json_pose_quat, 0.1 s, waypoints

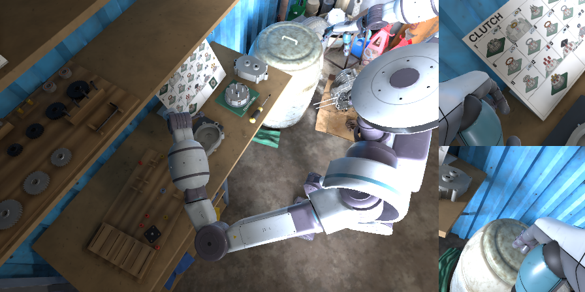R 299 -654 151, 0 0 -100, 94 -35 0, 119, tips 21 -14 152, 30 130 154, 6 130 155. L 825 119 127, 3 -1 -100, -90 44 -3, 26, tips 24 -26 133, 25 -91 135, 9 -54 93. Base. Camera 324 556 1185, 23 -37 -90, -89 -44 -5
{"right": {"position": [0.299, -0.654, 0.151], "rotation": [0.000, -0.821, -0.570, 0.002], "gripper": 0.119, "thumb": [0.021, -0.014, 0.152], "index": [0.030, 0.130, 0.154], "middle": [0.006, 0.130, 0.155]}, "left": {"position": [0.825, 0.119, 0.127], "rotation": [0.012, -0.529, 0.849, -0.011], "gripper": 0.026, "thumb": [0.024, -0.026, 0.133], "index": [0.025, -0.091, 0.135], "middle": [0.009, -0.054, 0.093]}, "base": [0.000, 0.000, 0.000]}

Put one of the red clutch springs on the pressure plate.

{"right": {"position": [0.299, -0.653, 0.151], "rotation": [0.000, -0.821, -0.570, 0.003]}, "left": {"position": [0.859, 0.187, 0.127], "rotation": [0.010, -0.520, 0.854, -0.011], "gripper": 0.027, "thumb": [0.024, -0.026, 0.134], "index": [0.024, -0.090, 0.136], "middle": [0.009, -0.055, 0.092]}, "base": [0.000, -0.001, 0.001]}
